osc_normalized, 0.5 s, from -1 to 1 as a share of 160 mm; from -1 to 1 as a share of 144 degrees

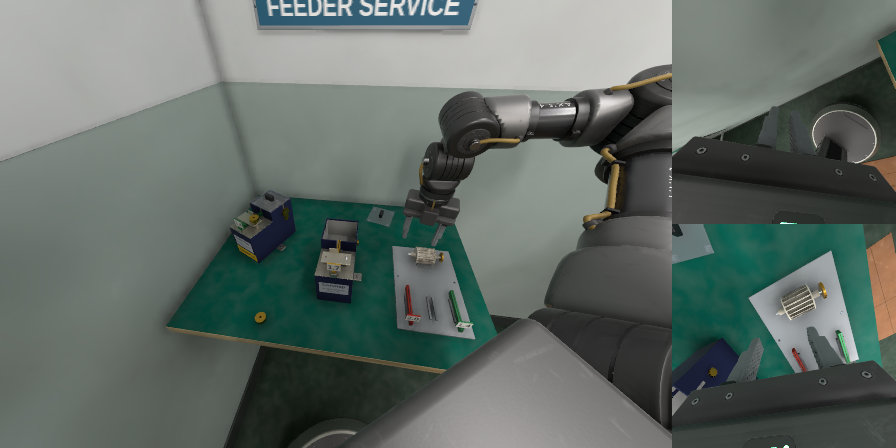R 397 -414 118, 1 1 -100, -75 -66 -1, 62. L 300 249 322, 0 52 -85, 21 -83 -51, 16. Base. Head -26 42. Camera 125 -38 526, 67 -33 -66, -44 -90 0

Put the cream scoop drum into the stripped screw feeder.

[-0.039, -0.199, -0.215, 0.003, 0.002, 0.071, -0.13, 0.000, -0.002, 0.000, 0.000, 0.000, 0.000, 0.71, 0.000, 0.000, 0.000, 0.000, 0.000]
